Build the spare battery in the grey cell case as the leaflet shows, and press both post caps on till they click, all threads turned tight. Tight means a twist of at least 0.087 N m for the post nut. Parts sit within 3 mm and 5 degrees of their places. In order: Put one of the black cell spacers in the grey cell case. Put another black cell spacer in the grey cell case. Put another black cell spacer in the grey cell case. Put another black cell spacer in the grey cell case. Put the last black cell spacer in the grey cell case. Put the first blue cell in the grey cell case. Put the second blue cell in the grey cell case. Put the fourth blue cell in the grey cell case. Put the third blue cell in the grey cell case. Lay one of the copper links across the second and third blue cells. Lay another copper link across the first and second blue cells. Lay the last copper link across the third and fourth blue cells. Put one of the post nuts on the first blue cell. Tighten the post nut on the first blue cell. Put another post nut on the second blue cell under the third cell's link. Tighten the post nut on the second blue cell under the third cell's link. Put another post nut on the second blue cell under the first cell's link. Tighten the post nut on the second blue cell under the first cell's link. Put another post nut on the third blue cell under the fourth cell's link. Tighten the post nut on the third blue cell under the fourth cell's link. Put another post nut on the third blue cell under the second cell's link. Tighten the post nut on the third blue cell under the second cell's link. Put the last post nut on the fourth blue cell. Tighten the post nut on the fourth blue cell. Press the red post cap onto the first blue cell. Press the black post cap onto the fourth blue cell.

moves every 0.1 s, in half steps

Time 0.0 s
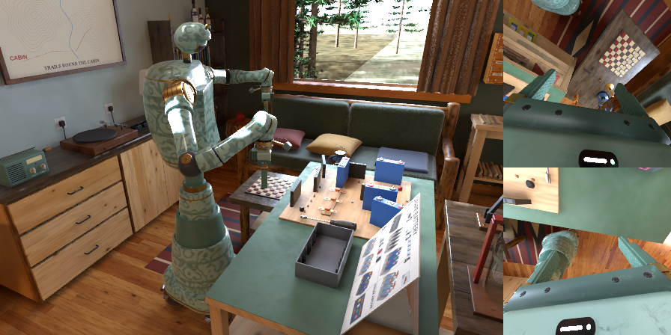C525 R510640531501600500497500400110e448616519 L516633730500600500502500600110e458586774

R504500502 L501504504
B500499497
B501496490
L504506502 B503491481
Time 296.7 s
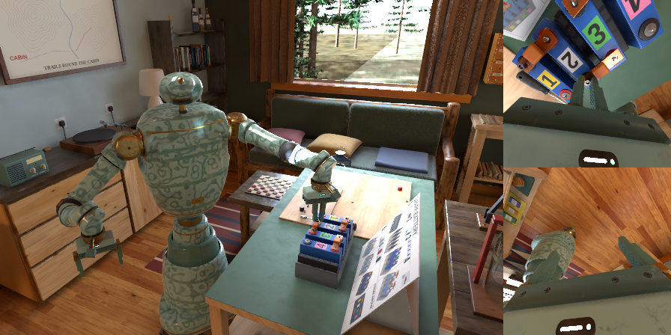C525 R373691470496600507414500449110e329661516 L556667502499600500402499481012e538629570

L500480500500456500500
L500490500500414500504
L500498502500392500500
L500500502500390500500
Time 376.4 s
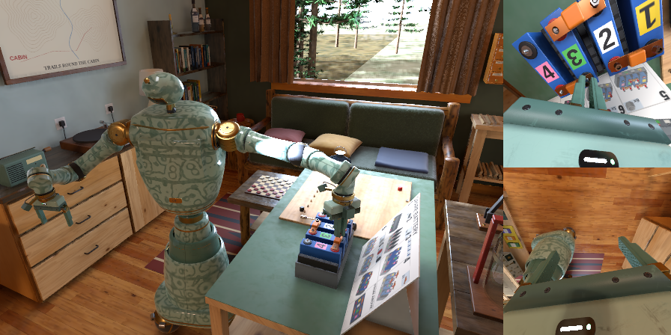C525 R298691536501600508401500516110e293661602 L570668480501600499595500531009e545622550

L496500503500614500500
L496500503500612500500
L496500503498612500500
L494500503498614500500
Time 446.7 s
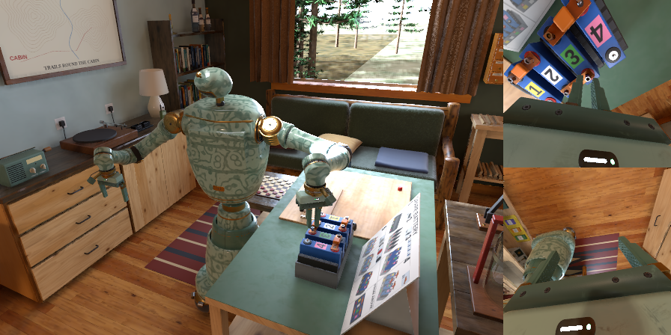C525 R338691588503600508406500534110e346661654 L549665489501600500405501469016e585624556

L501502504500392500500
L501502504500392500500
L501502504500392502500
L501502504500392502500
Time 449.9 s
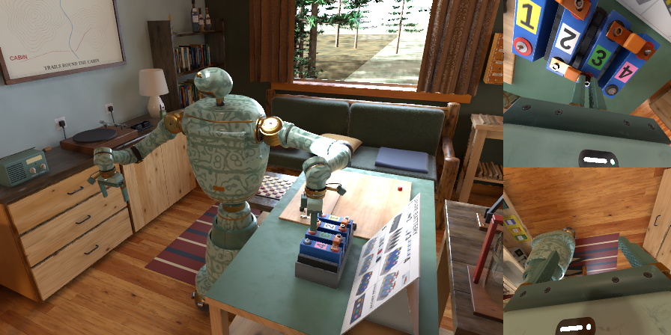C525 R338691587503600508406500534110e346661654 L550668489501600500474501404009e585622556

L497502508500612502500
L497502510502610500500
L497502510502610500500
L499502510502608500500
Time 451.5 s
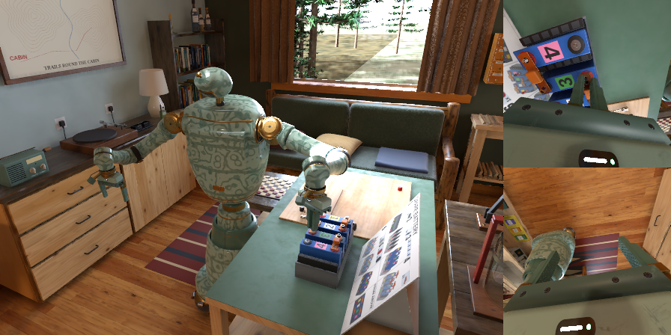C525 R338691588503600508406500534110e346661654 L549668489500600499439501579012e584630556

hold
L503502504500500500500
hold
hold
L503494506
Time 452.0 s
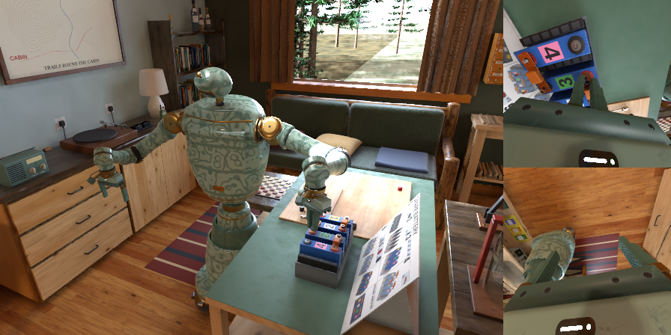C525 R338691588503600508406500534110e346661654 L549668489500600500439501580012e583630556

L503488506500492500500
L503490504500456500500
L503500504500416500504
L503502504500396502500
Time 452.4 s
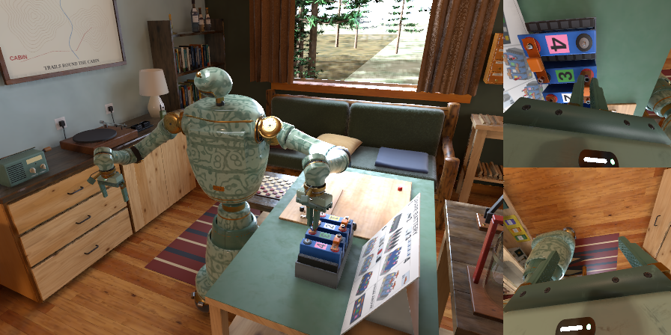C525 R338691588503600508406500534110e346661654 L549666489501600500419501558016e584627555

L503502504498392502500
L503502504498390500500
L501502504500392500500
L501502504500394502500
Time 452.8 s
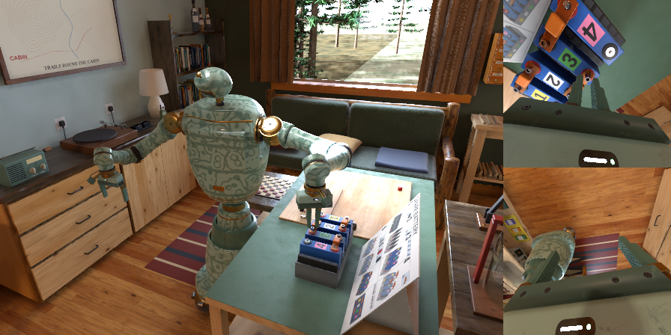C525 R338691588503600508406500534110e346661654 L550666489501600500401501483016e585624556

L501502504500392502500
L501502504500394500500
L501502504500394500500
L501502504500392500500
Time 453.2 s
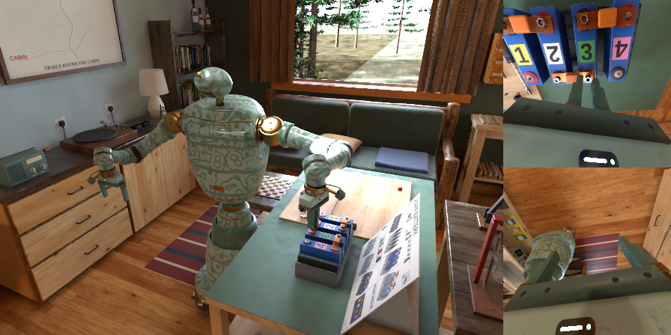C525 R338691588503600508406500534110e346661654 L549666489501600501442501419016e585622556

L501502504500392500500
L501502504498392500500
L501502504498392500500
L501502504500392502500
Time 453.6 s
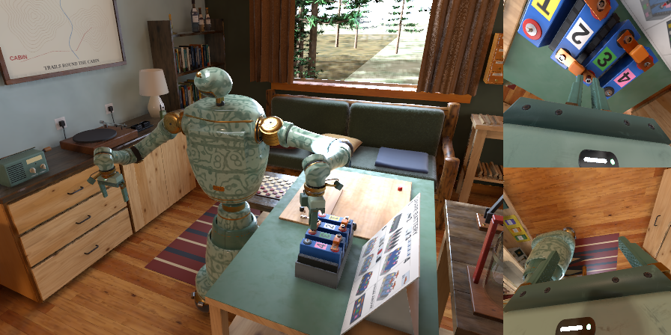C525 R338691588503600508406500534110e346661654 L550666490501600500517500401016e586620557

L502502502500394502500
L502502502500392500500
L499500504500392500500
L499500504500392502500
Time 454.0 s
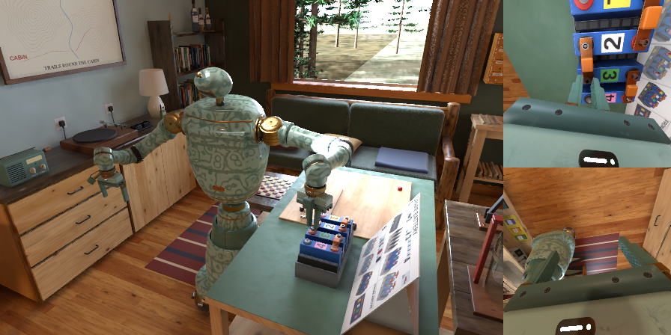C525 R338691588503600508406500534110e346661654 L549666490500600501581500442016e586619557

L502502502500398502500
L502510502500430500500
L502516502500464500500
L501514504
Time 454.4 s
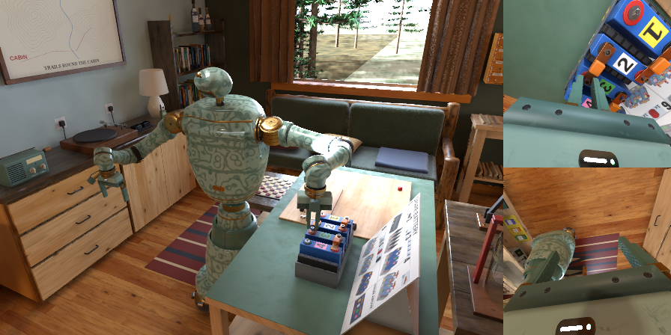C525 R338691588503600508406500534110e346661654 L549667489500600500600500491016e586619557

hold
hold
L501502504500500500484
hold
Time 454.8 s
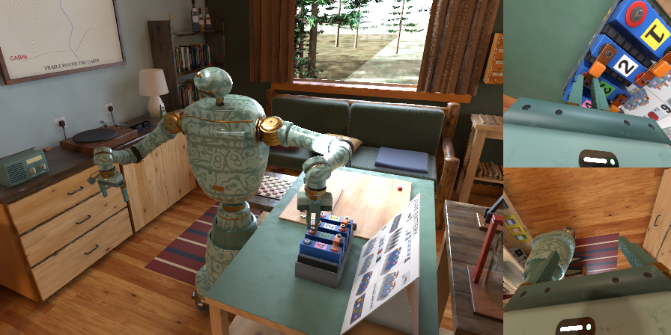C525 R338691588503600508406500534110e346661654 L550668490500600500600500492009e586619557

hold
hold
L500502502498508500500
L500502502500544500500
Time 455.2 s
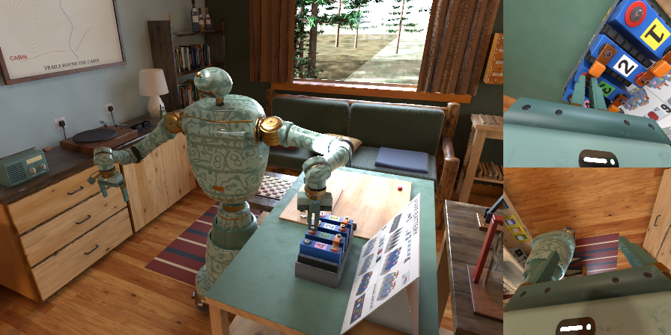C525 R338691588503600508406500534110e346661654 L550668490500600500599500490009e586619557

L502502502500584500500
L499502504500604502500
L499502504500610502500
L499502504500610500500
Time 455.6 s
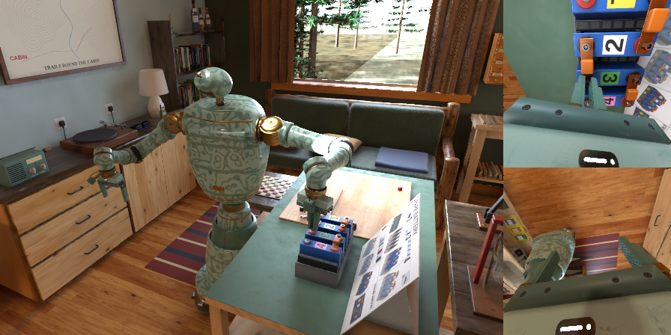C525 R338691587503600508406500534110e346661654 L550668489500600501571501430009e586620557

L498502504500610500500
L497502506500610500500
L497502506500610502500
L497502508500612502500
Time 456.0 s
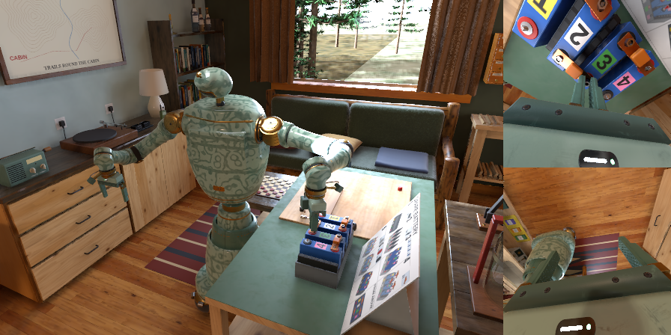C525 R338691587503600508406500534110e346661654 L550668489501600500500500400009e586621557

L497502508502612500500
L497502508502612500500
L497502508502610500500
L497502510500608502500
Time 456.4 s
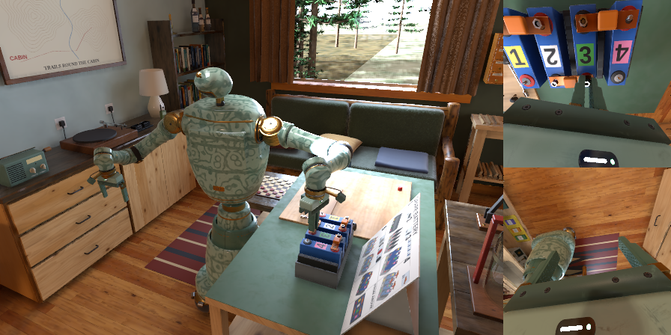C525 R338691587503600508406500534110e346661654 L550668489501600500428501431009e585623556

L499502510502610500500
L499502510502610500500
L499502510502610500500
L501502510502610500500
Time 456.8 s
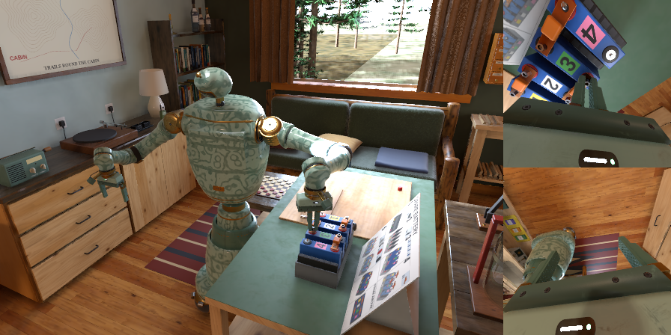C525 R338691587503600508406500535110e346661654 L550668489501600499400501503009e585625556

L501502510502608500500
L503502510502610500500
L503502508502604500500
L505502509502566500500
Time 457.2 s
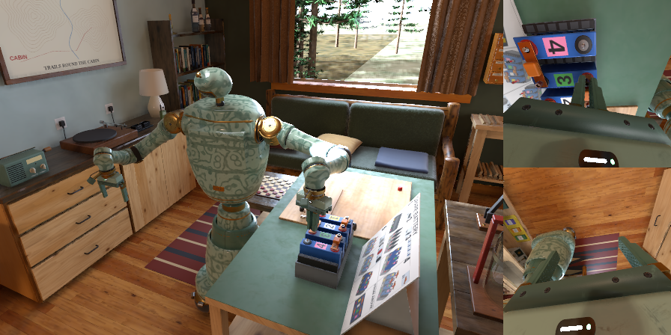C525 R338691587503600508406500534110e346661654 L549668489500600499431501572009e584627556

L505502509500524500510
L505502507500504500503
hold
hold
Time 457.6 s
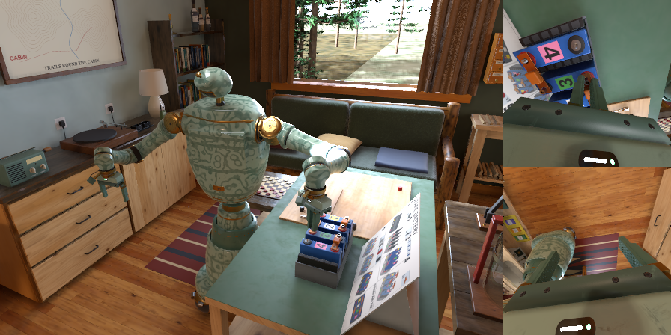C525 R338691588503600508406500534110e346661654 L550668489500600499440501580012e584628556

hold
L503502506
hold
hold
